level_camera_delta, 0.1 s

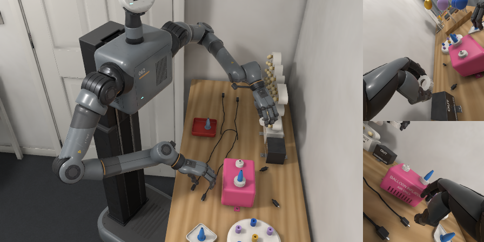R 91 1177 985, 32 94 -8, 92 -33 -19, 48, tips 17 15 124, 26 79 125, 6 79 124, -15 79 121. L 359 1060 1225, 25 95 -19, -28 25 93, 36, tips 17 -21 124, 26 -75 125, 6 -73 124, -14 -68 121. Base. Camera 1284, 0 66 75, 100 0 0

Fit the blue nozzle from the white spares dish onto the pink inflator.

R495501446500514499501t500500500i500500500m500501500r500500500 L500500500500500500485t503479495i499515497m500506499r500500500 B500500500
